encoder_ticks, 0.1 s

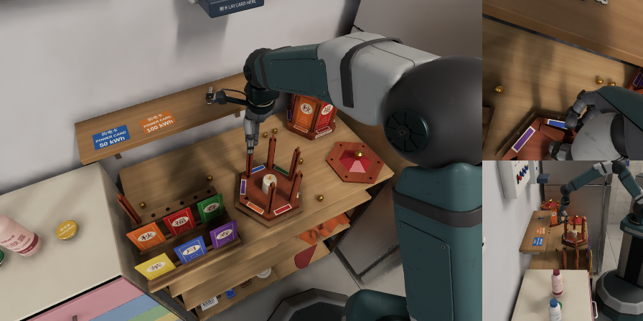R joints 53 29 92 56 30, 391 -389 172, -5 56 -82, 12 -82 -56, 6, tips 17 48 121, 23 70 97, 5 69 102. Torso joints 576. Base. Camera 317 54 730, 13 -58 -80, -98 -20 -1
2650,2376,3097,2685,2386,6,17,48,121,23,70,97,5,69,102,576,0,0,2048

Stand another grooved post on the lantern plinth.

2648,2379,3101,2678,2385,0,19,60,115,23,67,97,5,69,102,576,0,0,2048
